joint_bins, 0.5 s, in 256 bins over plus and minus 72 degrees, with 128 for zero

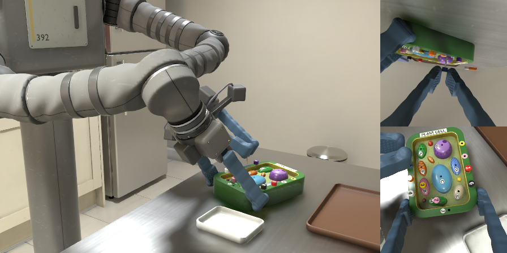R joints 58 13 -40 55 96 -93 -25, 710 -57 24, 15 56 -82, 96 -26 0, 111. L joints 70 18 -92 96 40 -99 -58, 683 29 74, 86 8 -50, -9 100 1, 9. Camera 1066 -623 315, -61 75 -26, 77 63 0

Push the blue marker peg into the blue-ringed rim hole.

128 128 128 128 128 128 128 212 127 128 127 127 126 129 128 13
